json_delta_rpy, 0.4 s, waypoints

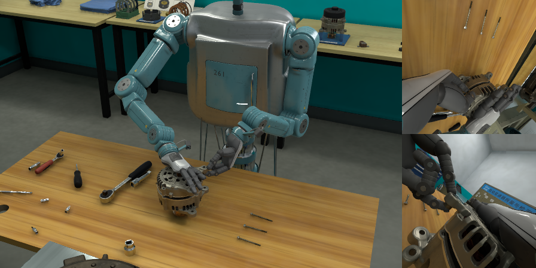R 593 23 92, 34 37 -86, 61 61 50, 29, tips 55 104 74, 27 144 97, 4 153 102. L 505 49 155, 80 -60 4, -4 1 100, 0, tips 25 -54 115, 13 -78 126, 6 -45 62. Base. Camera 1671 512 958, -81 -33 -48, -37 93 -1

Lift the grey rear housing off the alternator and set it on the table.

{"right": {"position": {"x": -0.5, "y": -3.0, "z": -21.2}, "rotation": {"roll": 0.8, "pitch": 0.1, "yaw": 0.1}, "grip": 0.30, "thumb": {"thumb_x": -0.9, "thumb_y": 0.9, "thumb_z": 0.0}, "index": {"index_x": -0.5, "index_y": 0.0, "index_z": -0.3}}, "left": {"position": {"x": 2.0, "y": -0.9, "z": -0.1}, "rotation": {"roll": 0.4, "pitch": 0.7, "yaw": -0.1}, "thumb": {"thumb_x": -2.0, "thumb_y": 9.5, "thumb_z": 2.5}, "index": {"index_x": -0.2, "index_y": -4.6, "index_z": -0.4}, "middle": {"middle_x": -0.1, "middle_y": 0.0, "middle_z": 0.9}}, "base": {"forward": 0.0, "left": -0.1, "turn_left": 0.0}}
